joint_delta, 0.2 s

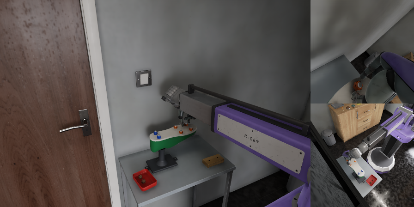R joints -3 86 180 -36 -81 83, 749 -70 209, -1 0 -100, 25 -97 -1, 14, tips 15 24 122, 15 71 123, 6 34 84, -8 30 76, -18 32 67. Torso joints 694. Base. Camera -53 488 755, 83 -39 -41, -43 -90 -2

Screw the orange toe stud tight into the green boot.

R531500450577687210501t500500501i500500500m500501502r500500502l500501502 B500500500
